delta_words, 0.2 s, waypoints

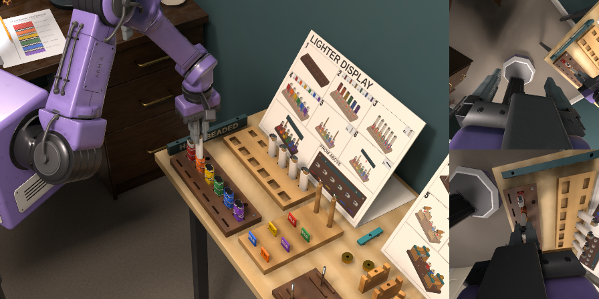R -62 1089 1192, 0 100 0, 86 0 51, 12. L -276 901 1372, 0 100 0, 86 0 -51, 94. Base. Camera 1225, 0 69 72, 100 0 0

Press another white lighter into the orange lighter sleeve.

R down 28 away 1 tipaway 0 close 12 L right 0 B500500500
